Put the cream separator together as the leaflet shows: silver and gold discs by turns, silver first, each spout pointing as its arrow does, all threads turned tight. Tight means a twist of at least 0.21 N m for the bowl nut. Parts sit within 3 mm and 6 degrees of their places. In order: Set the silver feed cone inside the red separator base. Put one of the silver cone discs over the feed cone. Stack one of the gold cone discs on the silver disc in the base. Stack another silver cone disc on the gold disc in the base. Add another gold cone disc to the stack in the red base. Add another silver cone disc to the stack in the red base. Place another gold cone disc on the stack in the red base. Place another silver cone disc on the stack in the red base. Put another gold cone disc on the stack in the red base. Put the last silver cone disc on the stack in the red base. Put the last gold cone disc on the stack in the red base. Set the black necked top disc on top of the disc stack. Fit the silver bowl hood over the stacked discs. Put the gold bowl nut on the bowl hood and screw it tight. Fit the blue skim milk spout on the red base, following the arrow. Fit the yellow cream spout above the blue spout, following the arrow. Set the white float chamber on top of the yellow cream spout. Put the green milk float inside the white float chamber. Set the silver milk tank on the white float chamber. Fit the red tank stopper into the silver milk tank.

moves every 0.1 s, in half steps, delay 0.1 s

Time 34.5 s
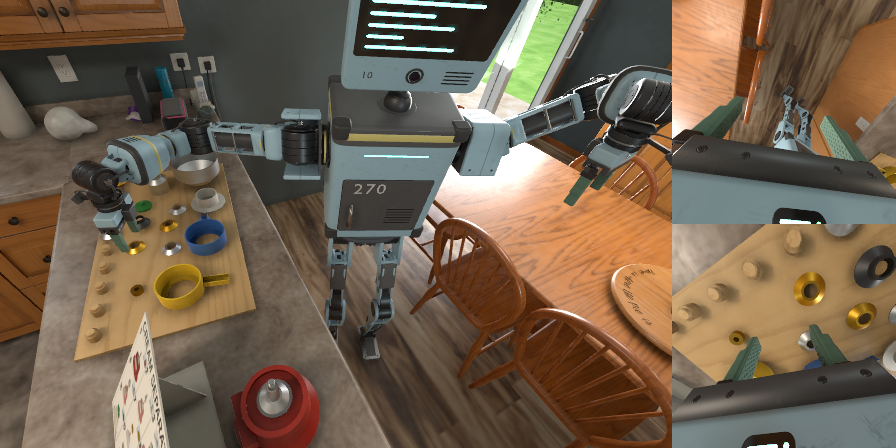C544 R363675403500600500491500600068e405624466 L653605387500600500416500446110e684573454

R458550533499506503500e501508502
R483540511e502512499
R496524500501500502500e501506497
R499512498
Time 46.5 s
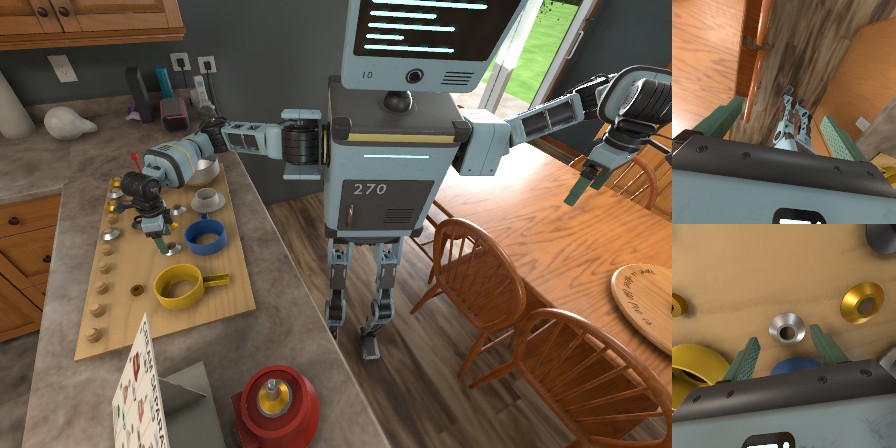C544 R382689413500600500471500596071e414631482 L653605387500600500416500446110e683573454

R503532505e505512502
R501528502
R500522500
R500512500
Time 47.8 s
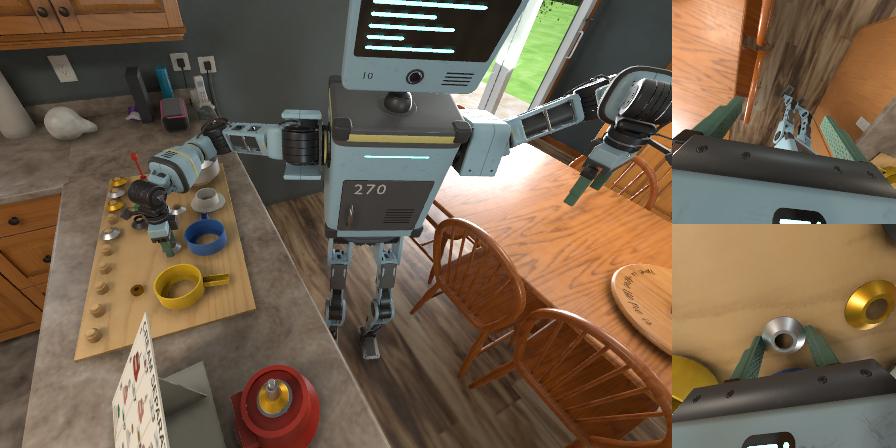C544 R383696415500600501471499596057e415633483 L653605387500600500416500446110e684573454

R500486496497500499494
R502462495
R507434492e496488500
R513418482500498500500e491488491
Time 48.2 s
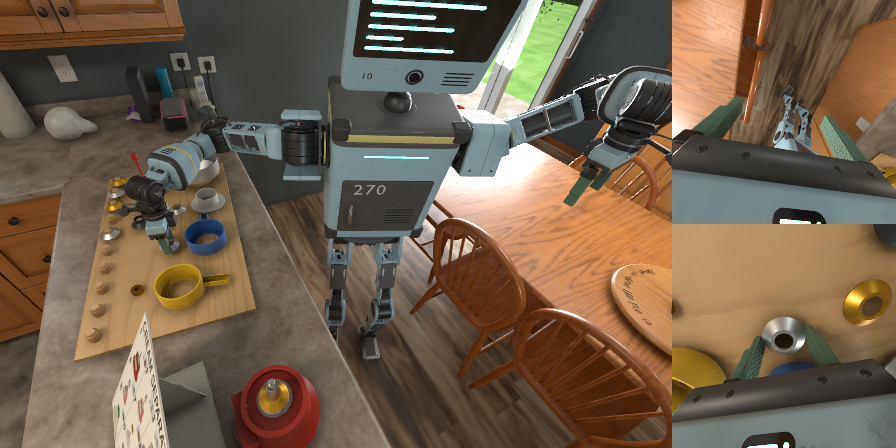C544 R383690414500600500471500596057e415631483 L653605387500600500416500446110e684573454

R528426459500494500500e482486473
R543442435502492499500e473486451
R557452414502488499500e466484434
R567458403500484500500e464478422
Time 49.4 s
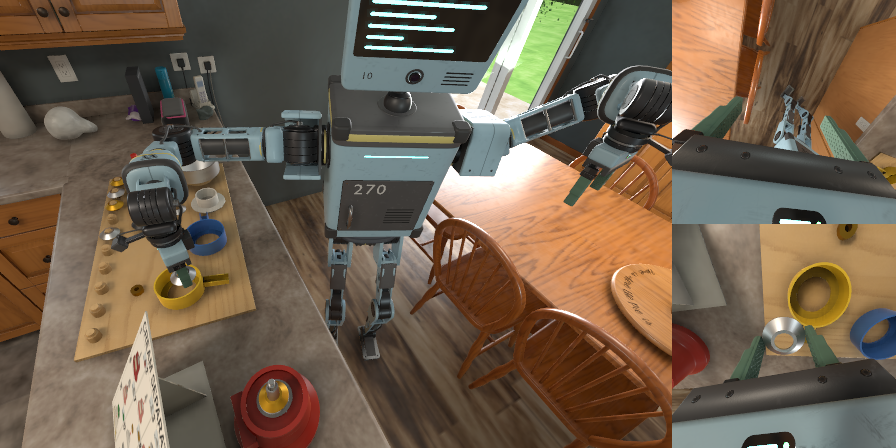C544 R422659359500600500439500579057e401614435 L653605387500600500416500446110e683573454

R587466406500474500500
R587470406499474498500e540456394
R589474407497474499500e552454395
R590474409498476501500e561458399
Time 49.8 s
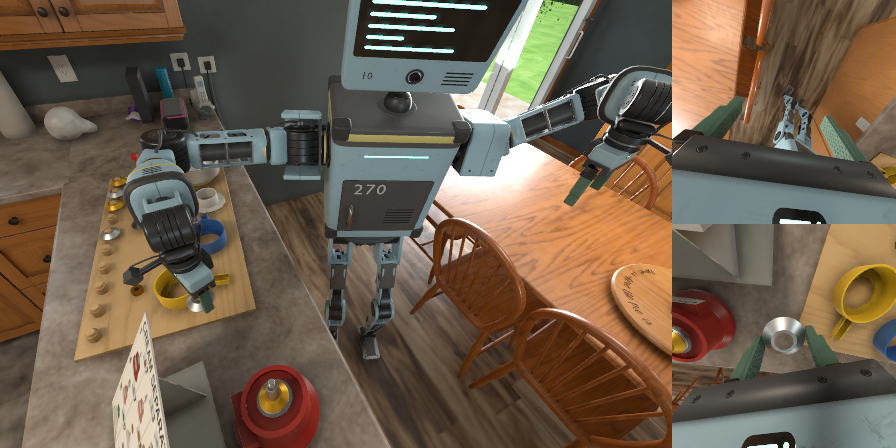C544 R440652337500600500424500565057e407605410 L653605387500600500416500446110e683573454

R591478411500478500500
R594480411500478500500
R597480412498478501500
R596480415497480499500
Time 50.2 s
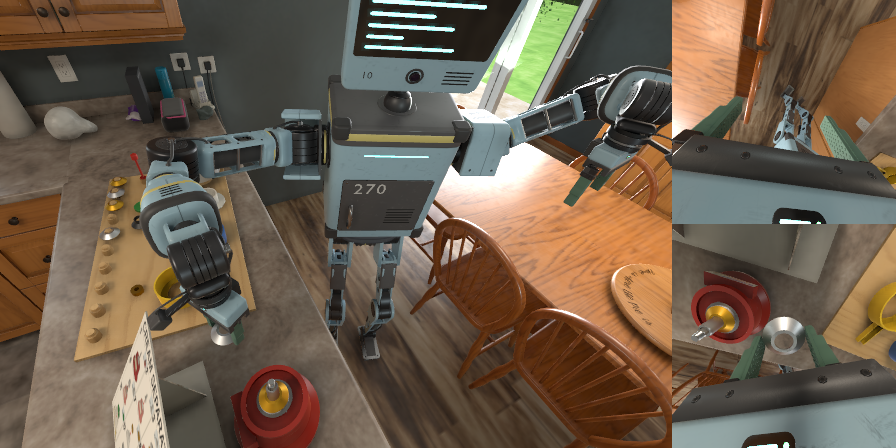C544 R460647317500600501414500551057e422597387 L653605387500600500416500446110e683573454

R592488421497484499500
R584494428498488501500
R559506449498492501500
R533516472
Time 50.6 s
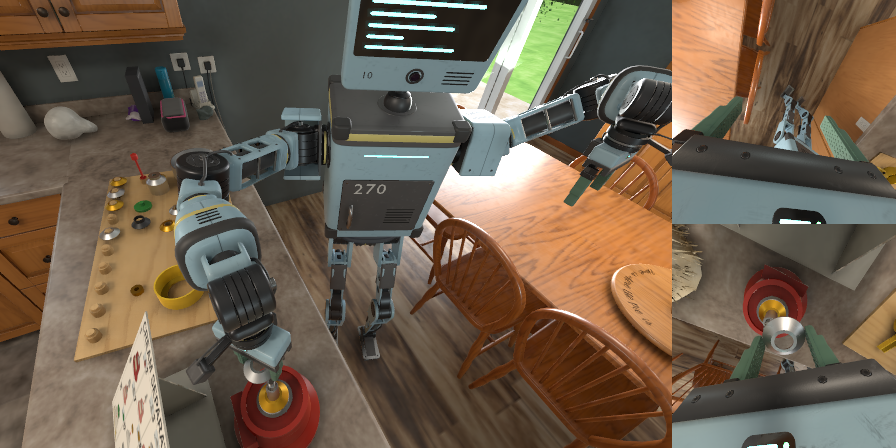C544 R477645302500600500409500542057e443595370 L653605387500600500416500446110e683573454

R512514487499498498500
R502506495
R501502497500500500500
hold
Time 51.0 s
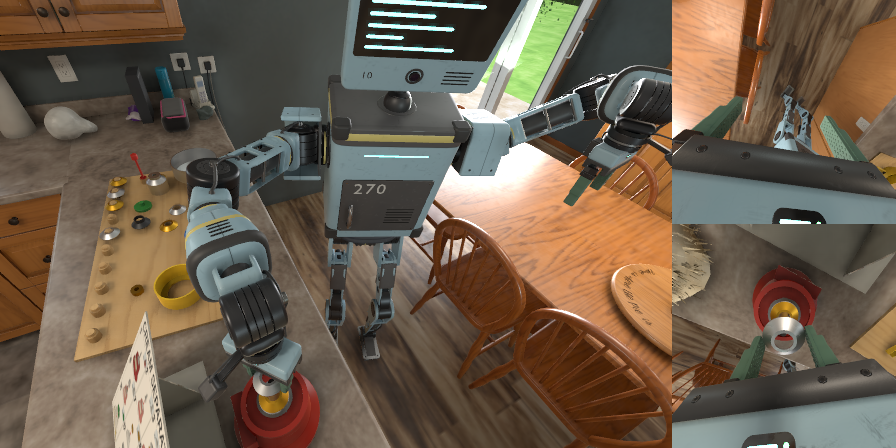C544 R481647298501600500408501540057e449596367 L653605387500600500416500446110e683573454

R500500500
hold
hold
hold
R501510502
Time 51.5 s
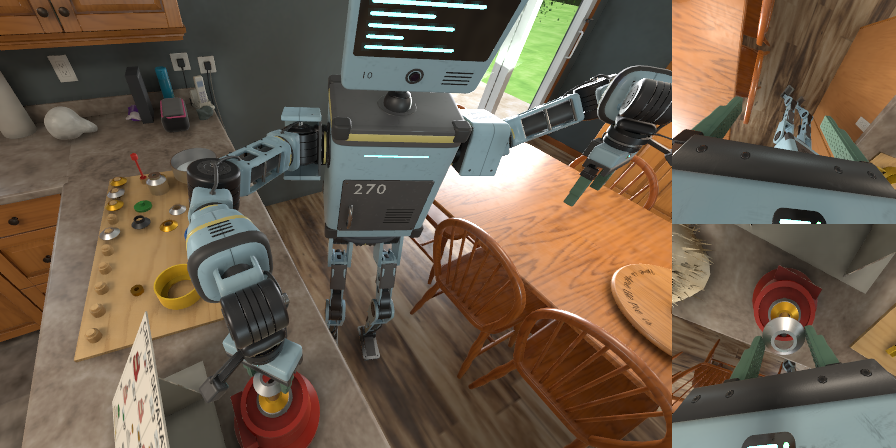C544 R482647298500600500408500540057e449596367 L653605387500600500416500446110e683573454

R501520502
R500524500
R500524500
R500528500
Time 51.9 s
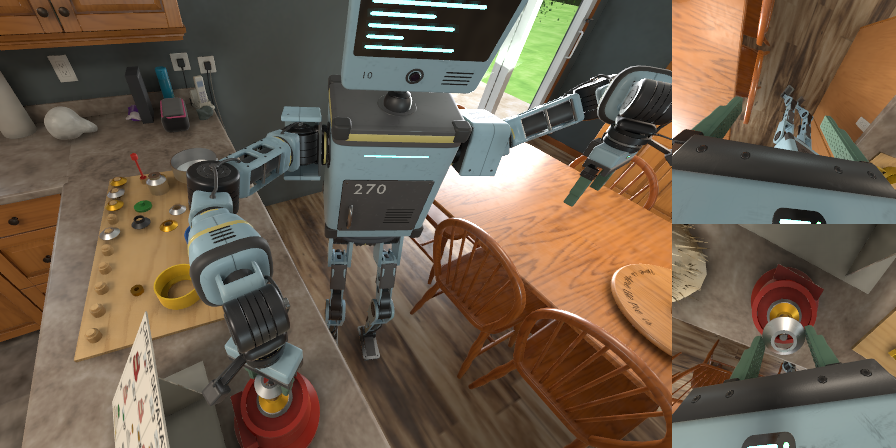C544 R482651298500600500408500540057e449598367 L653605387500600500416500446110e684573454

R500534500
R500544500
R500548500e499514498
R500546500
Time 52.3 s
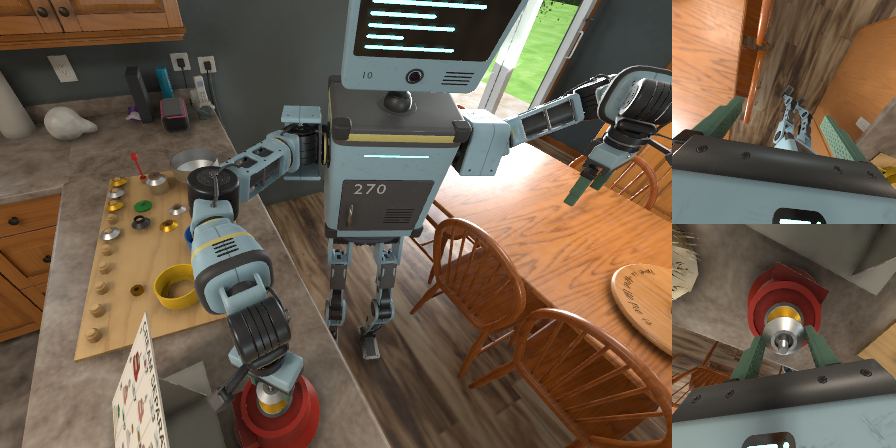C544 R482660298500600500408500540057e448601367 L653605387500600500416500446110e683573454

R500540500
R500532500
R499520498
R500512500
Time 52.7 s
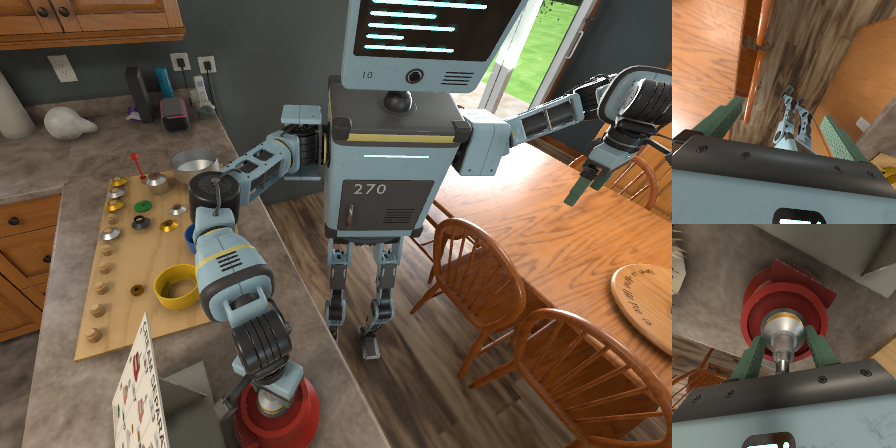C544 R482668298500600500408500540057e448605366 L653605387500600500416500446110e683573454

R500504500
hold
hold
R500500500500500500511
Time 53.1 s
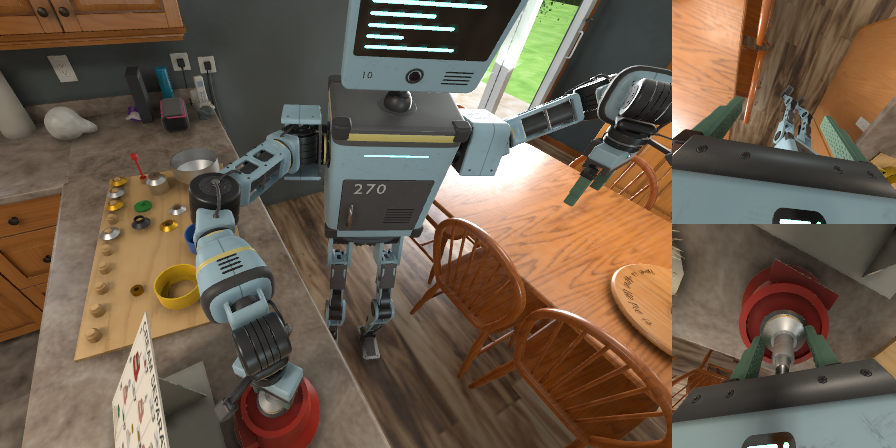C544 R482669298500600500408500540057e448605366 L653605387500600500416500446110e683573454

hold
hold
hold
R500496500
R500480500
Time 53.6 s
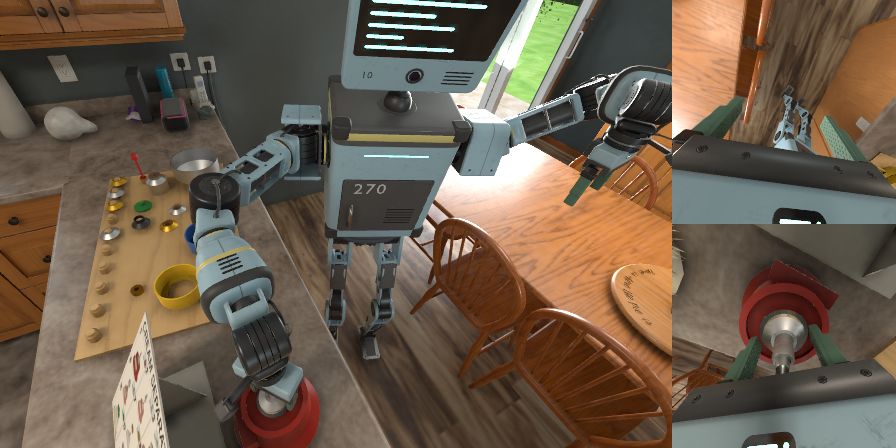C544 R482669298500600500408500540068e448605366 L653605387500600500416500446110e683573454

R500458500
R500430500
R501408502
R501394502
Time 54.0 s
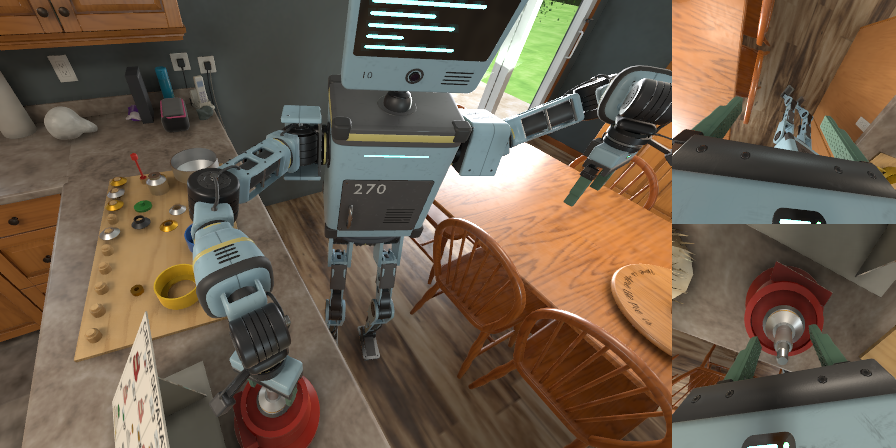C544 R482660298500600500408500540068e448601367 L653605387500600500416500446110e683573454

R501394502
R500394500
R500402500
R501422502
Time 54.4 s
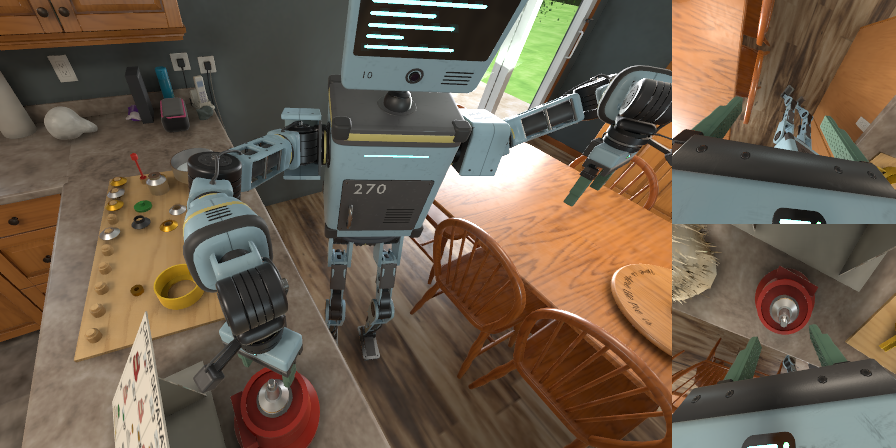C544 R482637298501600500408501540068e451592368 L653605387500600500416500446110e683573454

R501446502
R500474500
hold
R499500498
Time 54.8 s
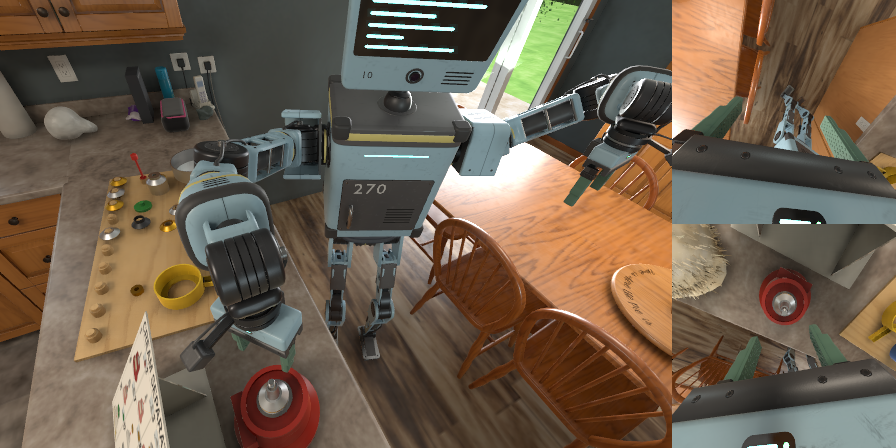C544 R482624298501600500408501540068e455586368 L653605387500600500416500446110e683573454

hold
hold
hold
B499498498
B497494493
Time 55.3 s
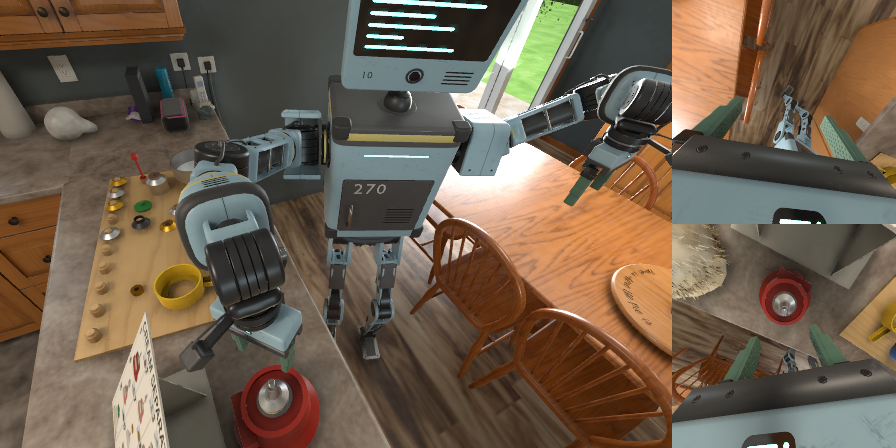C544 R482624298500600500408500540068e455586368 L653605387500600500416500446110e683573454

B494487485
B491480478
B489475472
B487471467
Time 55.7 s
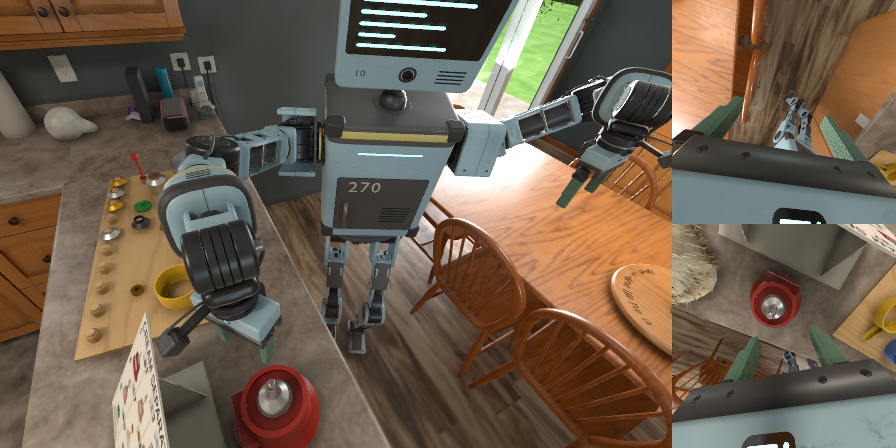C544 R471624302500600500410500543068e446586373 L646605385500600500414500449110e678573450

B485468463
B484466461
B484467462
B485469464
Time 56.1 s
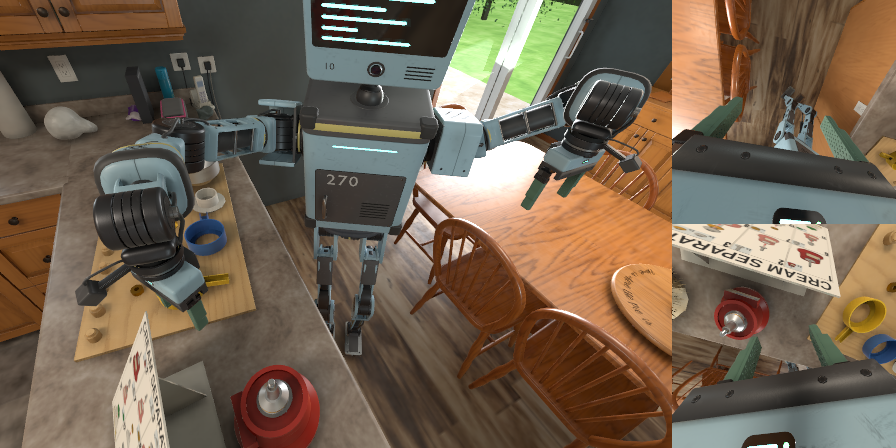C544 R445624315500600500414500552068e425586390 L627605381500600500409500458110e664573442

B486471467
B489475471
B491480477
B494487484
